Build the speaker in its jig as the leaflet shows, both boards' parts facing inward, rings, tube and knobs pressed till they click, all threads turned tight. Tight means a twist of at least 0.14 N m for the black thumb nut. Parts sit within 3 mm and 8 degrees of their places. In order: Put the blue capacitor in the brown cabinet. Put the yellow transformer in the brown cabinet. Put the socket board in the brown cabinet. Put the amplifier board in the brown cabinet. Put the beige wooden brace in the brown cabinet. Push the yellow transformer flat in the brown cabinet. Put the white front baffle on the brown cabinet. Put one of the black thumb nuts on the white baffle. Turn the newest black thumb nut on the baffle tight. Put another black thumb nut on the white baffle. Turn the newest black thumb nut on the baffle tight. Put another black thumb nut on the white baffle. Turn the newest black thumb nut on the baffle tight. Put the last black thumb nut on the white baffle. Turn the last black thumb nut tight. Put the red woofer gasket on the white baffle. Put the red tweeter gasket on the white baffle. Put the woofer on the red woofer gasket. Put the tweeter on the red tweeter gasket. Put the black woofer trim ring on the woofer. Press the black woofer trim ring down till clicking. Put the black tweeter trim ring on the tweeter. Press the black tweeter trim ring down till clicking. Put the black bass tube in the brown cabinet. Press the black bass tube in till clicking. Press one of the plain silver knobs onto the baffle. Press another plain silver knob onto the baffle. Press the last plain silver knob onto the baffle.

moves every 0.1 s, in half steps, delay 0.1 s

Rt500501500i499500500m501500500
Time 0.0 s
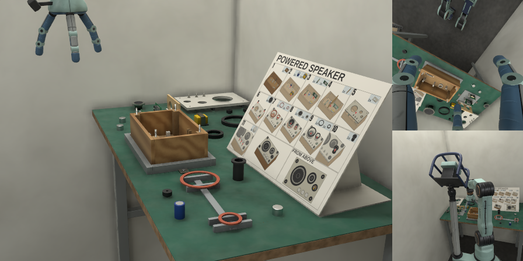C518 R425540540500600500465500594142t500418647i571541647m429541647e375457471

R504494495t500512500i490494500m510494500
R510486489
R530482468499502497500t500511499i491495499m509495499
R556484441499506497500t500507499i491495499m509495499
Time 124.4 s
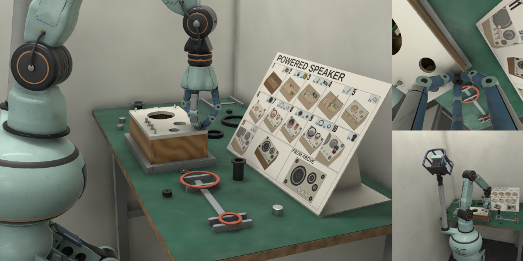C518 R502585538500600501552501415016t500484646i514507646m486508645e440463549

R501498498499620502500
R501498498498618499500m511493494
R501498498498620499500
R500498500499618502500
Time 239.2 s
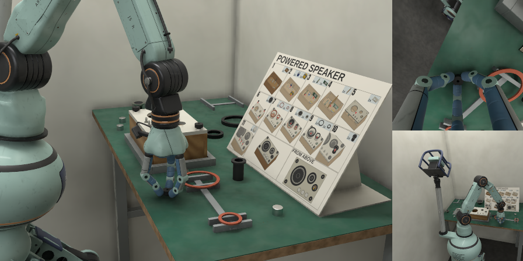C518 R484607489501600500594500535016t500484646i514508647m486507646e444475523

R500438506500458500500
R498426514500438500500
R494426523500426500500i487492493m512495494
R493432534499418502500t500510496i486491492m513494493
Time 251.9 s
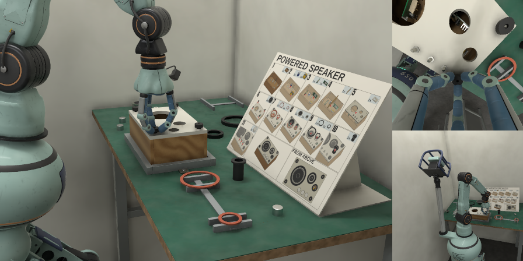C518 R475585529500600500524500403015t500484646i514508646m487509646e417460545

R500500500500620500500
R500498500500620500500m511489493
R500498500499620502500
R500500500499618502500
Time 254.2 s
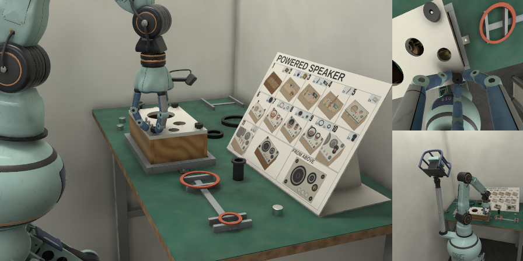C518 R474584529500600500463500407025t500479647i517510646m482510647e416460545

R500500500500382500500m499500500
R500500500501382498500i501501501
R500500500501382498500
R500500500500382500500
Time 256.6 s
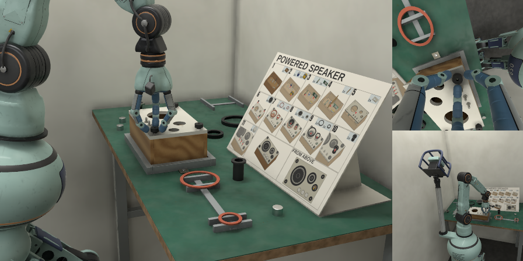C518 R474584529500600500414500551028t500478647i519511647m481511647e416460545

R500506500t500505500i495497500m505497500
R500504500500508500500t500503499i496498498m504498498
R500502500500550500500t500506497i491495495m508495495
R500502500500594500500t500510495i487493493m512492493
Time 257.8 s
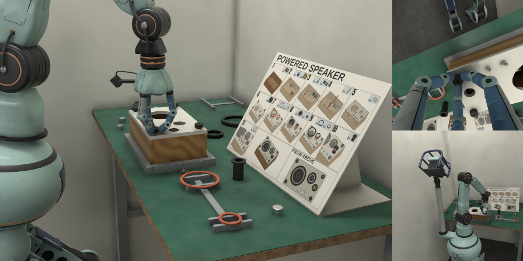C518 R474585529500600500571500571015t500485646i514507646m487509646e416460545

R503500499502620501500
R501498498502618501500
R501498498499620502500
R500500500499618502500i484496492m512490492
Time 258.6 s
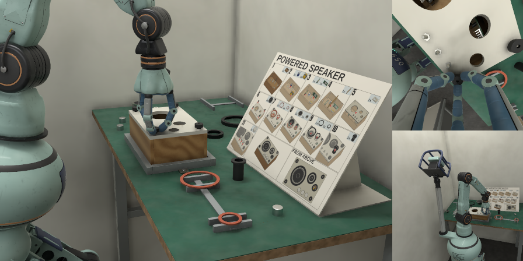C518 R475585529500600500553500415015t500484646i514507646m486508646e417460545

R499498497500620500500
R498498499500620500500
R498498499499618502500
R498498499499618502500
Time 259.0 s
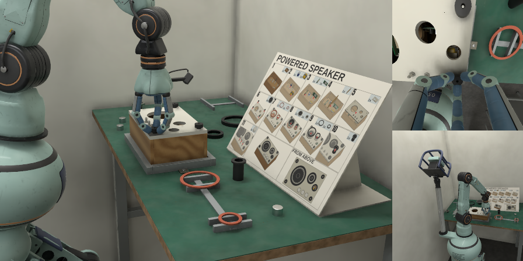C518 R475585529500600500477500403015t500484646i513507646m486508646e416460545

R500498500500618500500
R500498500500618500500
R500498500500620500500
R500498500500612500500
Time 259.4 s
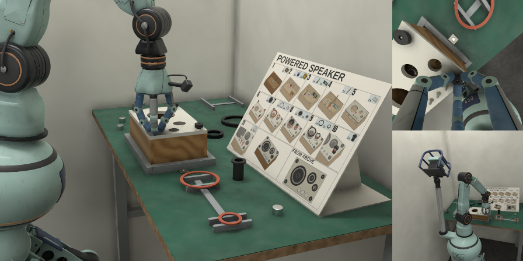C518 R475585529500600500410500456015t500484646i513508646m486508646e417460545

R499498502500570500500
hold
hold
hold
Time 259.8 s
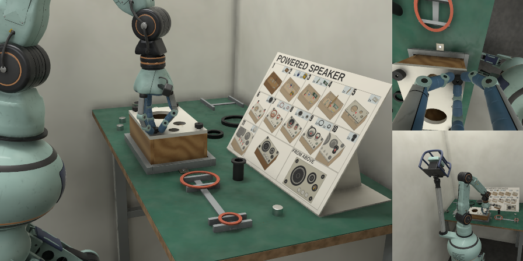C518 R475585529500600500400500509015t500484646i513508646m486508646e417460545

R500496500500500500500t500505498i493497497m507495497
R500492500500492500500t500501500i499500500m501500500
R499492502500450500500t500498500i502501500m498501500
R499492502500406500500t500497499i503502499m497502499
R500494500500386500500i502501499
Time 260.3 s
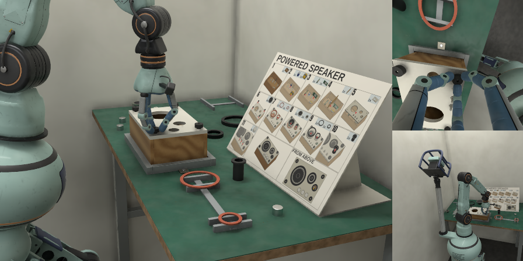C518 R475585529500600500401500484019t500482646i515509646m484509646e416460545

R500498500500380500500
R500502500501382498500t500498501i502501501
R500502500501380498500t500498501i502501501m499501501
R501500498500382500500t500498501i502501501
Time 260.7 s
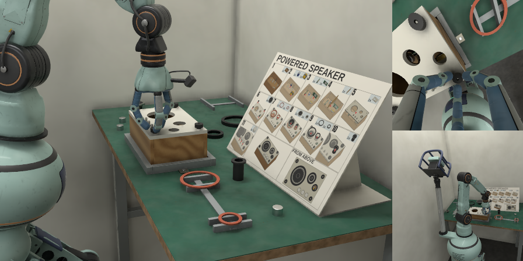C518 R475584529500600500442500419023t500480645i516510646m482510646e416459545

R500500500500382500500
R500500500500382500500
R500500500501380498500
R500500500501380498500i501500500
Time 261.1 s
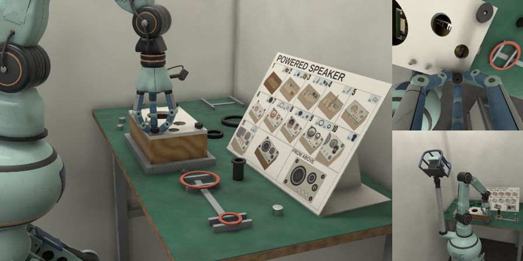C518 R474584529500600500527500404026t500479646i518511647m481511647e416460545

R500500500500380500500
R500500500500382500500
R500500500500382500500
R500500500500382500500
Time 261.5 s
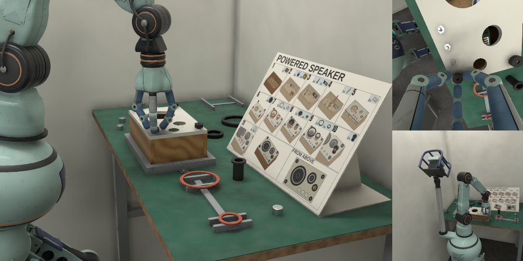C518 R475584529500600500592500462027t500479646i519511647m481511647e416460545

R500500500500382500500
R500500500500382500500
R500500500501382498500
R500500500501382498500
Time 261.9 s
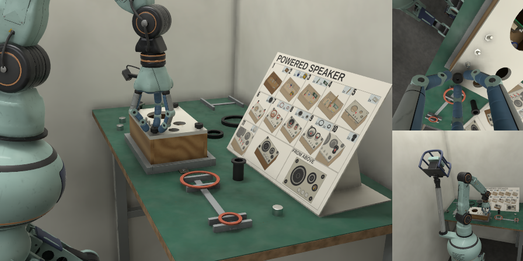C518 R474584529500600500588500548027t500479646i519511647m481511647e416460545

R500500500500382500500
R500500500498382499500
R500500500500382500500
R500500500500382500500
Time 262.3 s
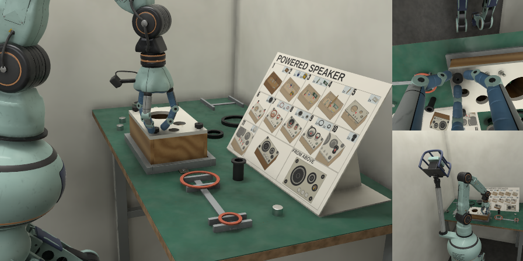C518 R475584529500600500506500600027t500479646i519511647m481511647e416460545

R500500500501380498500
R500500500501382498500
R500500500500390500500
R500500500500432500500
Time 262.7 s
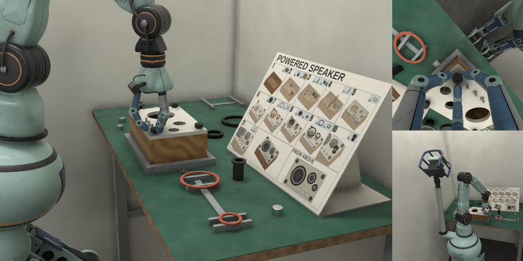C518 R474584529500600501434500575027t500479646i519511647m481511647e416460545

R500500500500476500500
hold
hold
R500502500t500504500i496498500m504497500
R500506500
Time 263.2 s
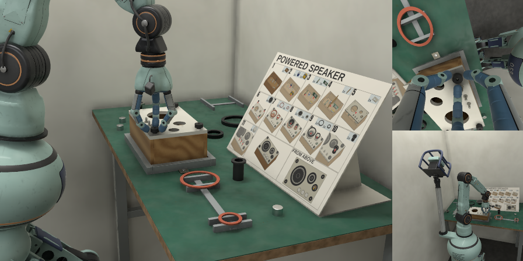C518 R474584529500600500414500551027t500479646i519511647m481511647e416460545

R500506500t500504500i495498500m504497500
R500504500500508500500t500501500i498499499m502499499
R500502500500550500500t500503498i494497497m506497497
R501502498500596500500t500507497i491495495m510495495
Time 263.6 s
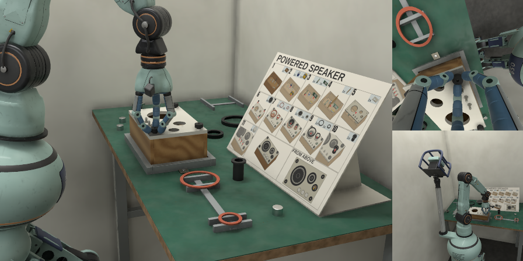C518 R475585529500600500418500557019t500482646i515509646m485509647e417460545

R501500498500616500500t500508496i490495494m510494494
R500500500500618500500t500508497i488494494m511492494
R500500500499618502500t500508496i487494493m512491493
R500498500499618502500t500509496i486494493m512491493
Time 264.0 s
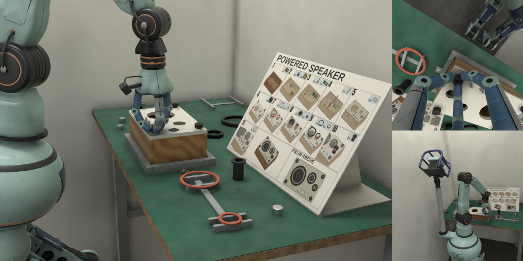C518 R475585529500600500489500599016t500484645i515507645m486509646e417460545

R500500500500620500500
R500500500500618500500
R500498500500618500500
R500498500500620500500
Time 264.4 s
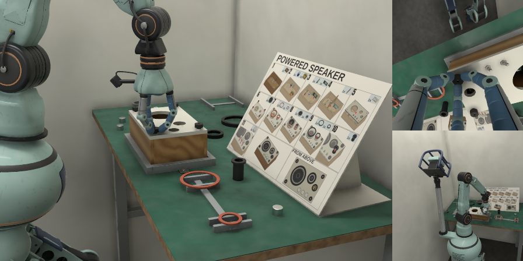C518 R474585529500600500571500571016t500484645i514507645m487508645e416460545

R500498500502620501500
R501500498502620501500
R501500498499618502500
R500498500499618502500i485495493m511491494
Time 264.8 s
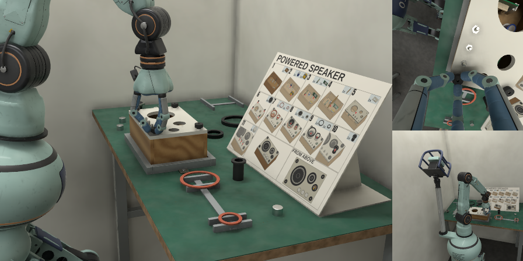C518 R474585529500600501600500499016t500484645i515507646m487508645e416460545

R500498500500618500500
R501498498500620500500
R501500498500618500500
R500500500500620500500
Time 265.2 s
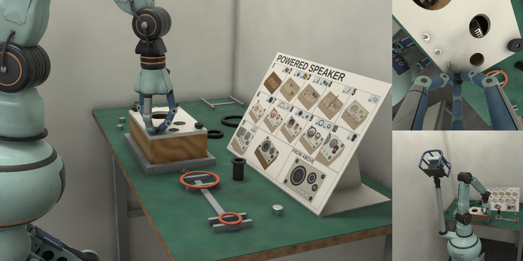C518 R474585529500600500562500422016t500483646i514507646m486507646e417460545

R500498500500618500500
R500498500500618500500
R500500500500618500500t500510495i487495493m512493493
R500500500500620500500
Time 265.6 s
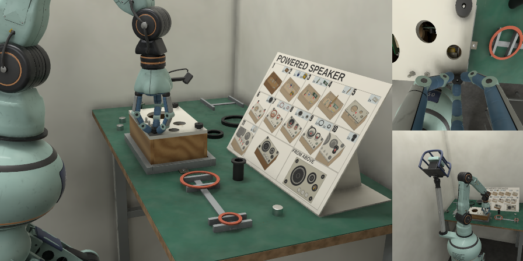C518 R475585529500600500468500405016t500483646i513508646m485506646e416460545

R501498498499620502500
R501498498499618502500
R500500500500618500500
R500498500500612500500i489494493m514493492
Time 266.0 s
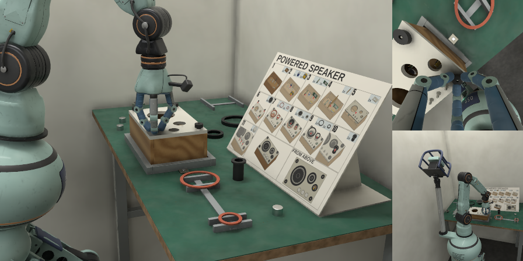C518 R475585529500600500406500467016t500484645i513508645m485507646e417460545

R500498500500568500500
R500500500500524500500
Rt500508496i490495495m511494494
Rt500506498i492497497m508495496
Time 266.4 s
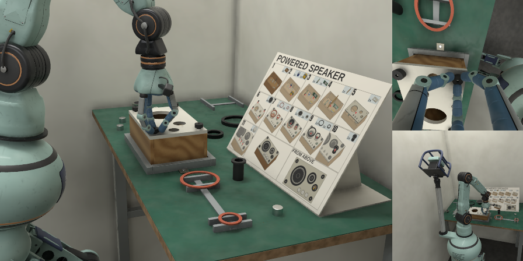C518 R475585529500600500400500508016t500484646i514508646m486508646e417460545

Rt500506497
hold
R500498500t500505498i494497497m506496497
R500496500t500502499i498499499m502499499
R500492500500494500500t500499500i501500500m499500500
R500492500500452500500t500497500i503502500m497501500
R498494499500406500500t500497500m498501500
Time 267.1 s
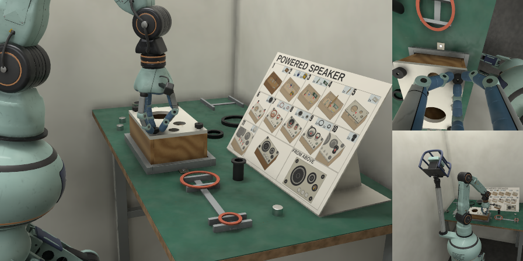C518 R475584529500600500400500493020t500482646i515509646m484508646e416460545

R501498498500386500500t500498500
R501498498501382498500t500499500m499502500
R500500500501382498500t500499500i502501500m499502500
R500500500501380498500t500498501m498502500
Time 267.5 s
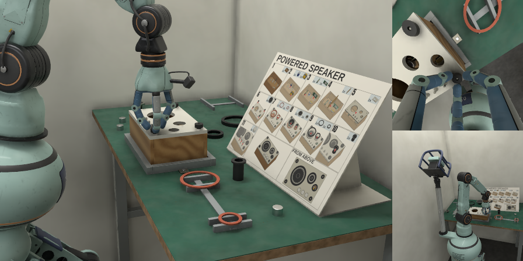C518 R475584529500600500433500426024t500480646i517510646m483510646e416460545

R500500500500380500500i501501501
R500500500500380500500
R500500500500382500500
R500500500501382498500
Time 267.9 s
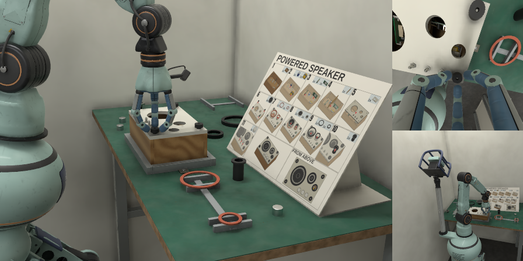C518 R475584529500600500517500402027t500478647i519511647m481511646e416460545

R500500500501382498500
R500500500500382500500
R500500500500382500500
R500500500500382500500i501500500
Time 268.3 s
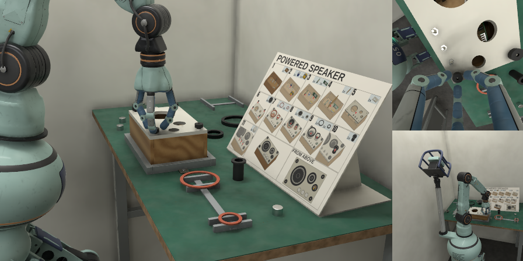C518 R475584529500600500587500451027t500478647i519511647m481511646e415459545

R500500500500380500500
R500500500500382500500
R500500500501380498500
R500500500501382498500
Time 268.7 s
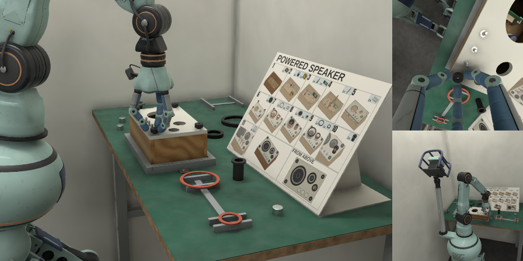C518 R475584529500600501587500548028t500478647i519511647m481511646e415459545

R500500500500382500500
R500500500500380500500
R500500500500382500500
R500500500499382497500
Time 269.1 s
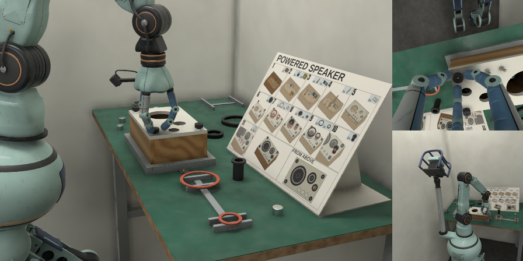C518 R474584529500600501517499599028t500478647i519511647m481511646e416460545

R500500500501382498500
R500500500500380500500
R500500500500380500500
R500500500501388498500
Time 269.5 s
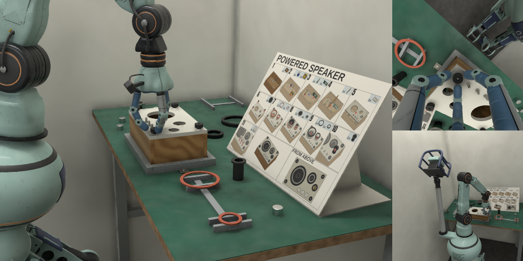C518 R475584529500600500442500581028t500478647i519511647m481511646e416460545

R500500500501432498500
hold
hold
R500500500500500500500
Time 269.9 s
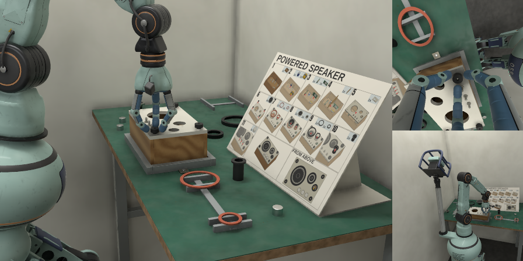C518 R475584529500600501414500551028t500478647i519511647m481511646e416459545

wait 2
R500504500t500505500i495497500m504498500
R500508500500502500500
R500508500t500505500i495497500m504498500
R499504502500508500500t500501500i499499499m502499500
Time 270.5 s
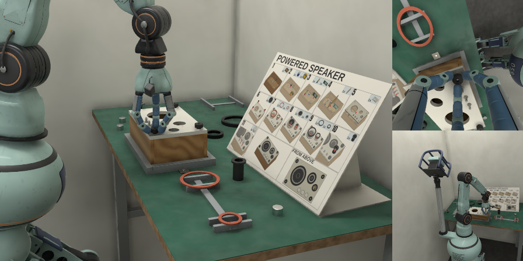C518 R475585529500600501414500552020t500483647i516509647m484510647e416460545

R499502502500548500500t500505498i493496496m506496497
R500502500499594502500t500511494i485492491m514492492
R500502500499614502500t500517491i478489487m520488488
R500500500499618502500
